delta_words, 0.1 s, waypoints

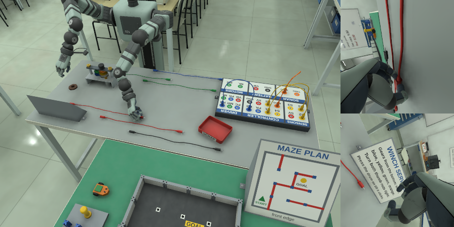R -622 740 1025, -33 94 9, -27 0 -96, 14, tips 14 20 90, 14 58 91, 5 37 62, -9 34 55. L -208 923 844, 67 72 -19, 27 0 96, 3, tips 15 -27 90, 16 -49 91, 6 -37 61, -9 -34 54. Base. Camera 925, -4 73 69, 100 5 0

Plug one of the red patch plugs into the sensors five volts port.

R right 0 tipright 1 open 1t500500500i500500500m500500500r500500499 L down 2 away 2 tipaway 0 close 3t502486493i503513492m500500499r500500499 B500499500
